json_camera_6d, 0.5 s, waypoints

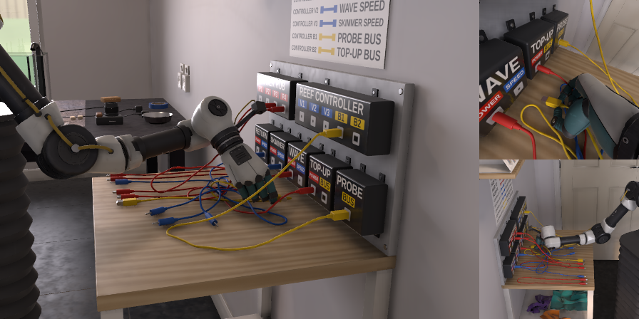R 64 90 1029, 38 84 38, 35 25 -90, 4, tips 17 33 107, 18 59 109, 6 45 63, -10 42 56, -22 42 51. Base. Camera 373, 1 -97 -26
{"arm": {"position": [0.064, 0.090, 1.029], "rotation": [0.855, -0.479, 0.198, 0.348, 0.246, -0.905], "gripper": 0.004, "thumb": [0.017, 0.033, 0.107], "index": [0.018, 0.059, 0.109], "middle": [0.006, 0.045, 0.063], "ring": [-0.010, 0.042, 0.056], "little": [-0.022, 0.042, 0.051]}, "base": [0.000, 0.000, 0.000]}

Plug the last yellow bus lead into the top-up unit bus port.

{"arm": {"position": [0.061, 0.062, 1.016], "rotation": [0.836, -0.526, 0.157, 0.328, 0.250, -0.911], "gripper": 0.000, "thumb": [0.019, 0.043, 0.101], "index": [0.021, 0.047, 0.102], "middle": [0.006, 0.045, 0.063], "ring": [-0.010, 0.044, 0.055], "little": [-0.021, 0.042, 0.051]}, "base": [0.000, 0.000, 0.000]}
